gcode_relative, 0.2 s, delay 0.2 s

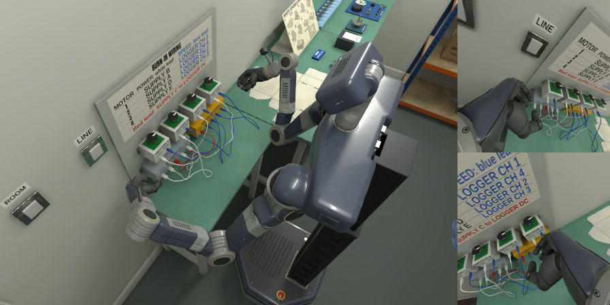R 482 -246 341, 30 74 -60, 77 -56 -30, 6, tips 18 32 106, 18 63 108, 7 43 74, -10 40 66, -22 39 59. L 499 314 370, 9 -87 -48, -94 -24 26, 11, tips 17 -29 106, 17 -65 108, 7 -44 74, -10 -40 66, -22 -39 60. Base. Camera 44 625 1216, 28 -51 -81, -86 -51 2

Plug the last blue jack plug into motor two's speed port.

T1 G91 G1 X-0.7 Y-28.9 Z10.7 A2.0 B-1.8 C5.5 S6.6
T2 G91 G1 X-0.3 Y-0.2 Z0.2 A0.0 B0.0 C0.0 S10.7
